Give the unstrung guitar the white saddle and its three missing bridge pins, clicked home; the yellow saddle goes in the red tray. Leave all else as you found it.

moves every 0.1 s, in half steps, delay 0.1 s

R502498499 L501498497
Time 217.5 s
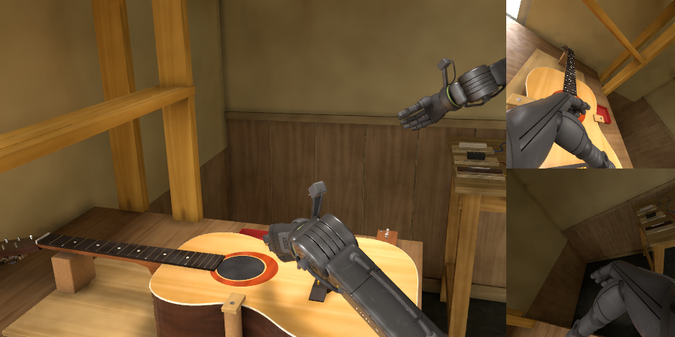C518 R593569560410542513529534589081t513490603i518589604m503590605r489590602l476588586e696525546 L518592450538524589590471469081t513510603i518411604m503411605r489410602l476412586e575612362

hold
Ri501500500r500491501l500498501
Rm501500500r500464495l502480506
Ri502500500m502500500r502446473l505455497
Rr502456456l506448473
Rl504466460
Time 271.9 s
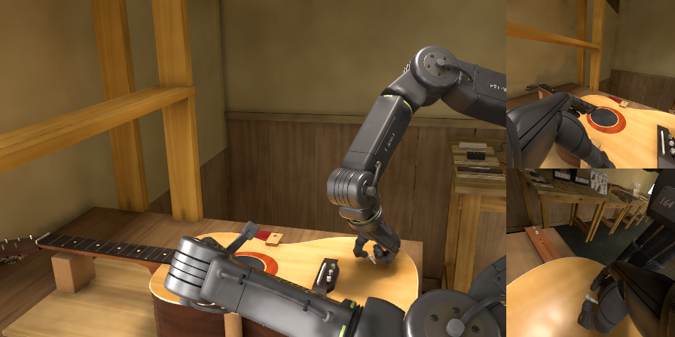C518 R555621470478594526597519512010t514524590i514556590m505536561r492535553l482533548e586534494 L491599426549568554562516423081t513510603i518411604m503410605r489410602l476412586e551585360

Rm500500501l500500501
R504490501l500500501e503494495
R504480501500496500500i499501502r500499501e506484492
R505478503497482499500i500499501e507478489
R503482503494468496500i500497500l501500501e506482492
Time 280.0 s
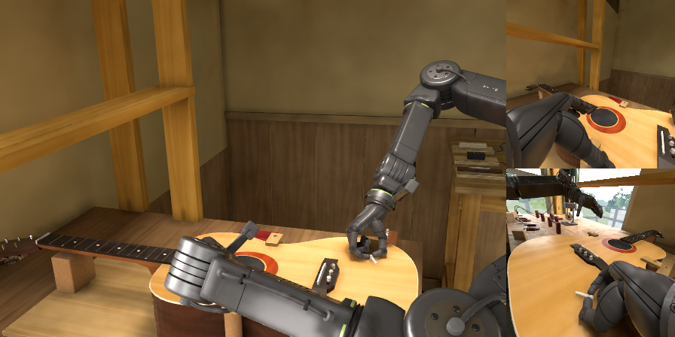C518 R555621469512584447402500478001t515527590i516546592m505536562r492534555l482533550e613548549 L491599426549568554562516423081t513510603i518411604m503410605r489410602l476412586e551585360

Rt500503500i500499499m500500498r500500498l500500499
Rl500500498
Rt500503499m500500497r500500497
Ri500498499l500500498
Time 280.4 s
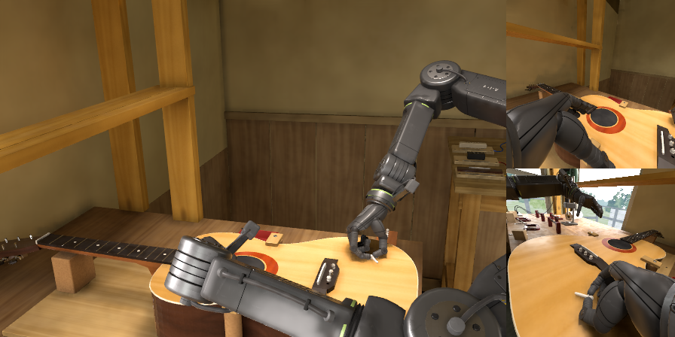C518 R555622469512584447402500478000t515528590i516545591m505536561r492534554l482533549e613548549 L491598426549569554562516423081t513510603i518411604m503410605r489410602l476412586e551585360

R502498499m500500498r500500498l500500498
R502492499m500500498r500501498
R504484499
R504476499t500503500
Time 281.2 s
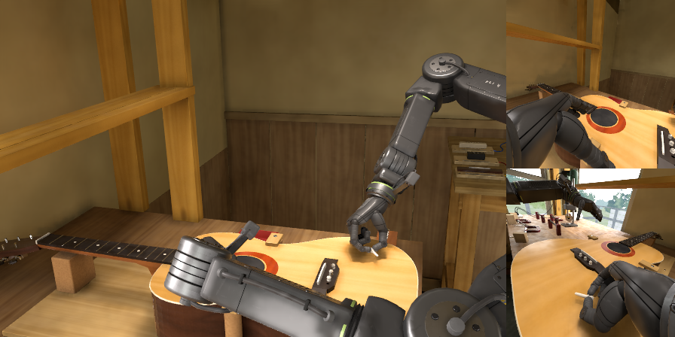C518 R555617469512584447402500478000t515529590i516545591m506536558r492535551l482533546e613543548 L491599426549568554562516423081t513510603i518411604m503410605r489410602l476412586e551585360

hold
hold
hold
R503484497507496502500
R501470496514490504500
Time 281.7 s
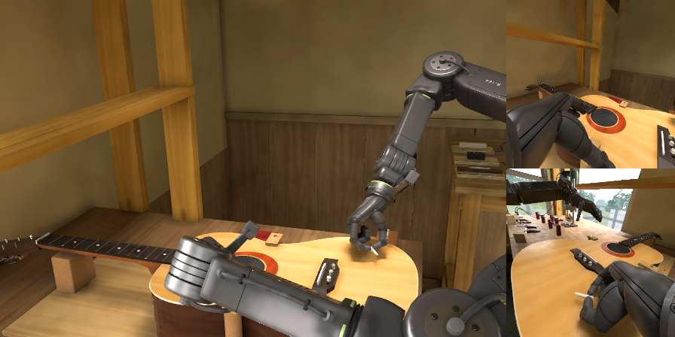C518 R555617469512584447402500478000t515529590i516545591m506536558r492535551l482533546e613542548 L491599426549568554562516423081t513510603i518411604m503410605r489410602l476412586e551585360

R497456490523486507500
R494452487533484510500e484402432
R487454479538486513500e484424436
R481458474541486516500e483452447
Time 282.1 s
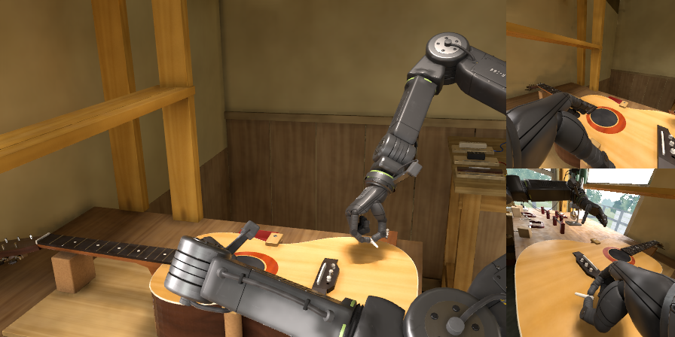C518 R554611468512590458404499471000t515529590i516545591m506536558r492535551l482533546e612529540 L491599426549568554562516423081t513510603i518411604m503410605r489410602l476412586e551585360

R475466468541486516500e475476455
R472474465540488519500e470484451
R469480462540488519500e464482440
R468486460540488521500e461490437
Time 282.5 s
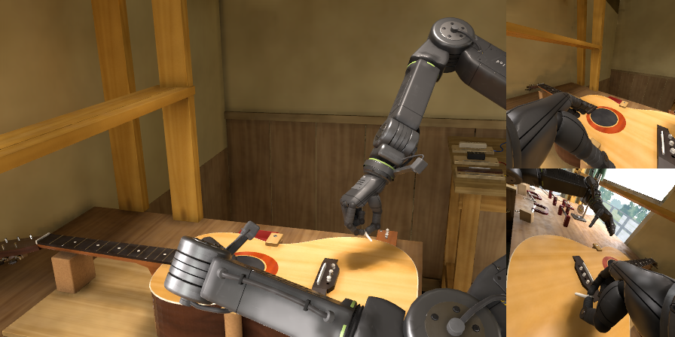C518 R549605464506598482407499463000t515529590i516545591m506536558r492535551l482533546e608522531 L491599426549568554562515423081t513510603i518411604m503410605r489410602l476412586e551585360

R468490458539488523500e458508446
R468496458539488523500e454526456
R466498460537488524500e453536458
R467502462537488524500e455532451
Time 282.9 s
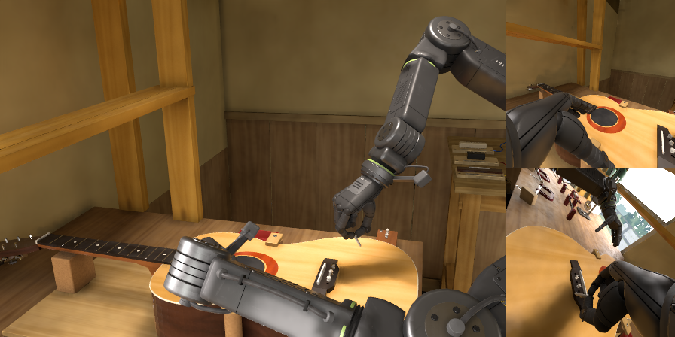C518 R543603457493600507410497456000t515529590i516545591m506536558r492535551l482533546e601522521 L491599426549568554562516423081t513510603i518411604m503410605r489410602l476412586e551585360

R469504464537486524500e459534452
R474504464536486526500e464528446
R477506467536488526500e471518442
R481508473536488528500e472520444
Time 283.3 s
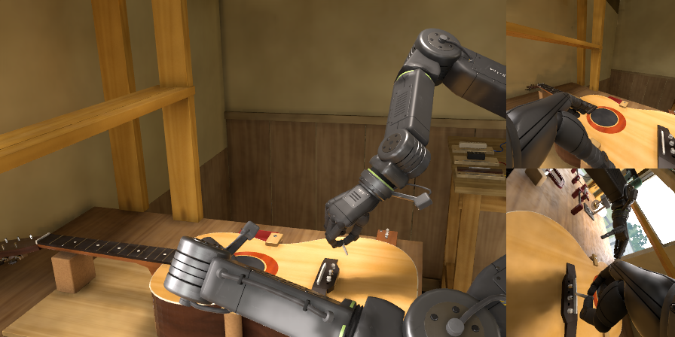C518 R536604451478594528415496448000t515529590i516545591m506536558r492535551l482533546e593527512 L490599426549568554562515423081t513510603i518411604m503410605r489410602l476412586e551585360

R482510476534488529500e471536455
R484512478534486529500e469554468
R488514481533486529500e471562476
R491518484533486529500e473566481
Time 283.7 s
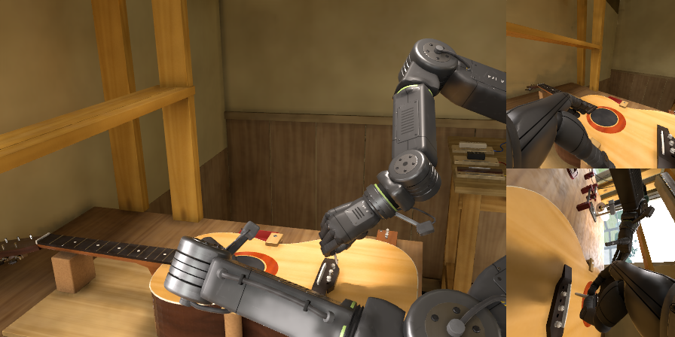C518 R532605447461581545420494440000t515529590i516545591m506536558r492535551l482533546e588533504 L491599426549568554562516423081t513510603i518411604m503410605r489410602l476412586e551585360

R494522489531486530500e477562482
R498524492528484529500e482560489
R503526495519488521500e487554498
R504524499e491548505
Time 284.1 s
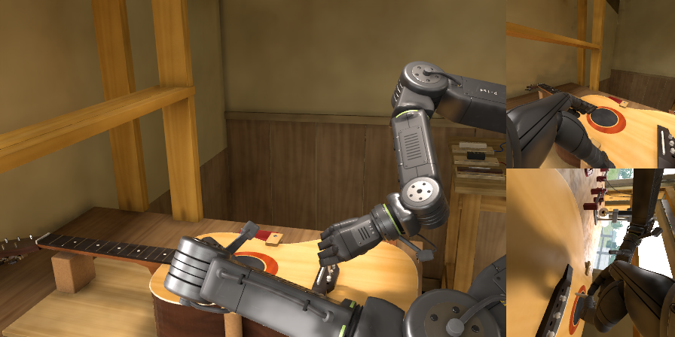C518 R529608445444563554427493432000t515529590i516545591m506536558r492535551l482533546e584543501 L491599426549568554562516423081t513510603i518411604m503410605r489410602l476412586e551585360

R504518501e495534504
R503512501e497530509
Re499520509
R503502501
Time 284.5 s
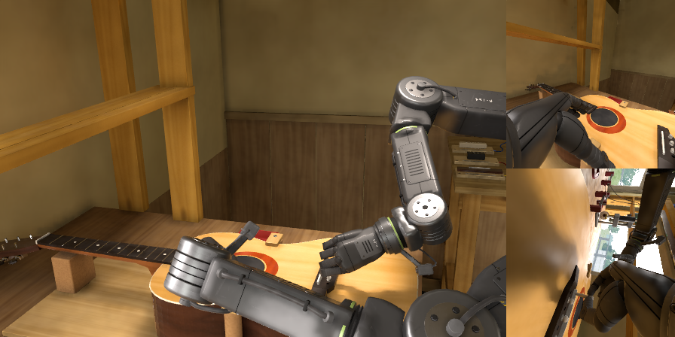C518 R529612445440558555429493430000t515529590i516545591m506536558r492535551l482533546e583550502 L491599426549568554562515423081t513510603i518411604m503410605r489410602l476412586e551585360

hold
hold
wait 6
R503500501499498503500
R503502503498496507500e500520513
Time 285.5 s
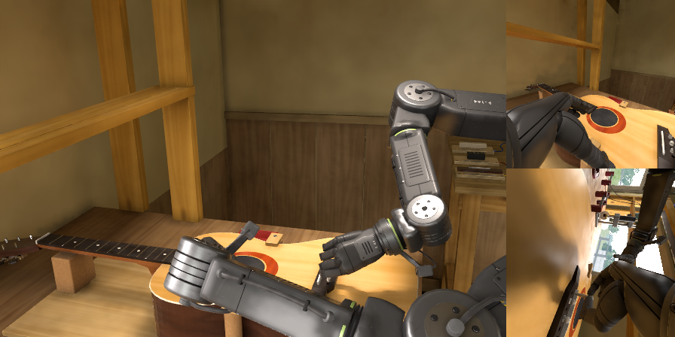C518 R529612445440558555429493430000t515529590i516545591m506536558r492535551l482533546e583551503 L491599426549568554562516423081t513510603i518411604m503410605r489410602l476412586e551585360

hold
R503502503e500530515
R503504501e500526506
Re500528506
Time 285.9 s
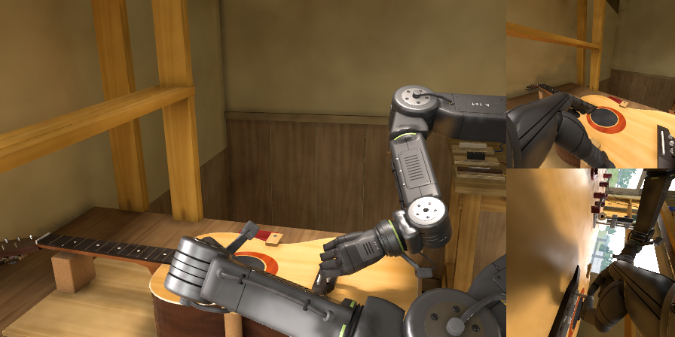C518 R529613445437556554430490429000t515529590i516545591m506536558r492535551l482533546e583554505 L491599426549568554562516423081t513510603i518411604m503410605r489410602l476412586e552585360

R503504501e501526508
R503504501e501526510
hold
hold
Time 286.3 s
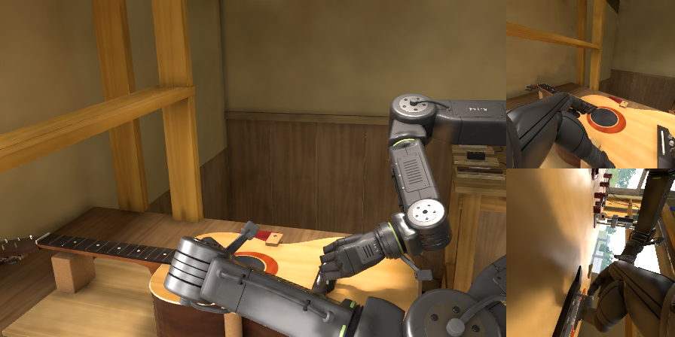C518 R529614445437556554430490429000t515529590i516545591m506536558r492535551l482533546e583559506 L491599426549568554562516423081t513510603i518411604m503410605r489410602l476412586e552585360

hold
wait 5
R503500501
R503502501
hold
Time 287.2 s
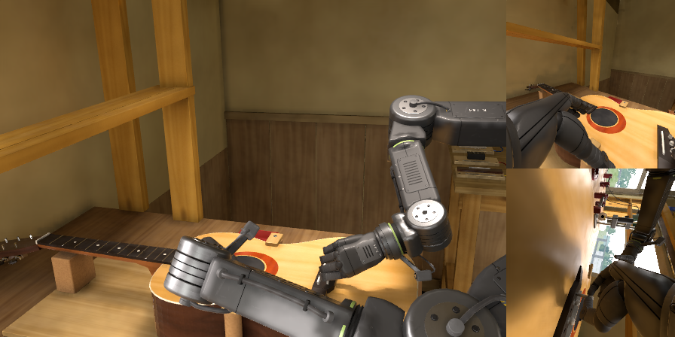C518 R529614445437556554430490429000t515529590i516545591m506536558r492535551l482533546e583560506 L491599426549568554562516423081t513510603i518411604m503410605r489410602l476412586e551585360

R504502501
hold
hold
hold
hold
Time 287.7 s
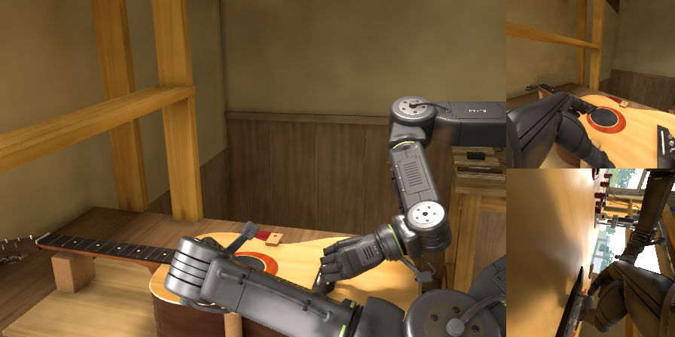C518 R529614445437556554430490429000t515529590i516545591m506536558r492535551l482533546e583560506 L491599426549568554562516423081t513510603i518411604m503410605r489410602l476412586e551585360

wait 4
Rt500502499i500499500
Rt500501500i500499500
Rt500499500i500501500
Rt500498500i500502499
Rt500497500i500503500
